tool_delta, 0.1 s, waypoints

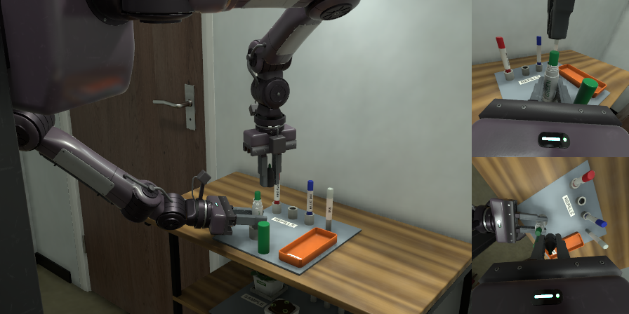R 70 489 1180, 0 100 0, 91 0 42, 20. L 47 581 1176, 97 17 20, 20 1 -98, 23. Base. Camera 639, 0 34 94, 100 1 0

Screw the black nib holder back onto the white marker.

R504486490500500483480 L500500500499500499477 B500500500
